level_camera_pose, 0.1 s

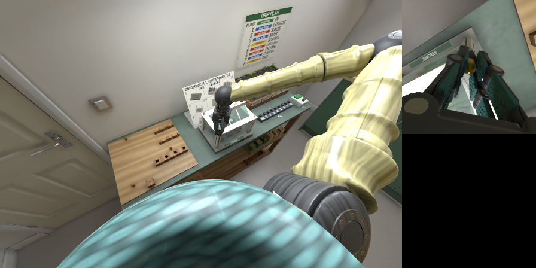R 99 608 482, 0 100 0, -96 0 28, 13. Base. Head -25 53. Camera 1666, 0 80 60, 100 0 0
R525652371500600500404500528013 B500500500 E500500

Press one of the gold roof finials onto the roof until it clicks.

R525655371500600500404500528000 E501500
